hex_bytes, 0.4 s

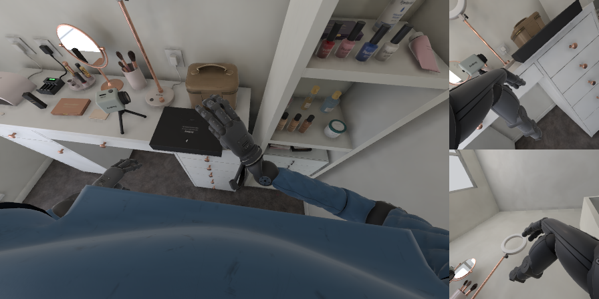R -43 324 271, -68 7 73, -15 -99 -5, 81, tips 17 -2 123, 28 95 125, 6 96 125, -17 96 121. L -392 624 207, 13 92 36, -31 38 -87, 96, tips 17 13 122, 29 -102 125, 6 -107 125, -18 -107 121. Camera 1347, 0 88 48, 100 0 0

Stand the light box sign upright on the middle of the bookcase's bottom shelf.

B2274B9756435848A12768008008008008008008008008008008008007FB803802800800800000800800800800800800800800800800800800
